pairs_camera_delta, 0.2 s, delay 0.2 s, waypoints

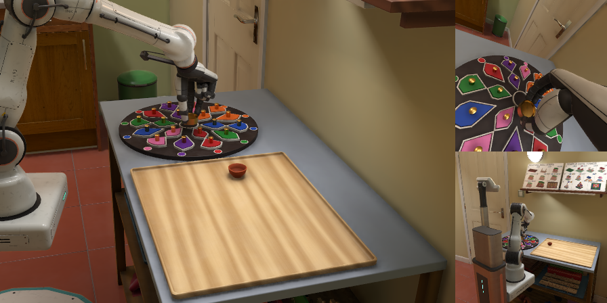R -117 -121 1884, -3 91 42, 32 -39 86, 46, tips 21 29 177, 34 96 178, 9 97 179, -14 61 79, -31 59 72. Base. Camera 789, 2 -90 -43

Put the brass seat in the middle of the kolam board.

position x=-6 y=-4 z=+49 rotation rx=+0.6 ry=-0.1 rz=-0.8 grip=-14 thumb thumb_x=+1 thumb_y=+14 thumb_z=-2 index index_x=-1 index_y=-5 index_z=-2 middle middle_x=+0 middle_y=-8 middle_z=-2 ring ring_x=+0 ring_y=+0 ring_z=+0 little little_x=+1 little_y=+0 little_z=+0 | base forward=+0 left=+0 turn_left=+0.0
